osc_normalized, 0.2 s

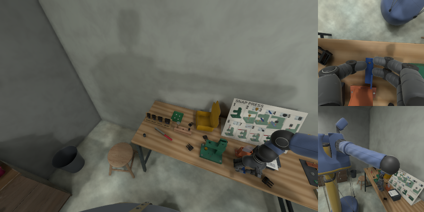R 505 -466 33, 0 0 -100, 16 99 0, 13, tips 0 -22 160, 15 14 160, -15 14 160. Base. Camera 135 7 883, 70 15 -70, 20 -98 -1

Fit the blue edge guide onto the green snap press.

[-0.009, 0.052, 0.033, -0.024, -0.074, 0.014, 1.00, 0.000, 0.000, 0.000, 0.000, 0.000, 0.000, 0.000, 0.000, 0.000, 0.000, 0.000, 0.000]
